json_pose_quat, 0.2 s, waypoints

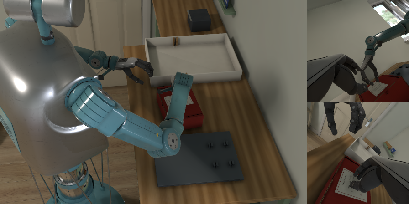R 511 -64 900, 2 3 -100, 60 80 4, 16, tips 15 31 125, 21 62 125, 4 62 125. L 431 44 971, 41 -66 -63, -53 39 -75, 43, tips 15 -18 125, 21 -76 125, 4 -76 125. Base. Camera -245 -883 2049, 42 54 -73, 80 -60 1
{"right": {"position": [0.511, -0.064, 0.900], "rotation": [0.008, 0.316, 0.949, 0.016], "gripper": 0.016, "thumb": [0.015, 0.031, 0.125], "index": [0.021, 0.062, 0.125], "middle": [0.004, 0.062, 0.125]}, "left": {"position": [0.431, 0.044, 0.971], "rotation": [0.064, -0.351, 0.832, -0.426], "gripper": 0.043, "thumb": [0.015, -0.018, 0.125], "index": [0.021, -0.076, 0.125], "middle": [0.004, -0.076, 0.125]}, "base": [0.000, 0.000, 0.000]}

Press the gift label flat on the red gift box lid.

{"right": {"position": [0.498, -0.059, 0.891], "rotation": [0.007, 0.315, 0.949, 0.016], "gripper": 0.015, "thumb": [0.015, 0.031, 0.124]}}
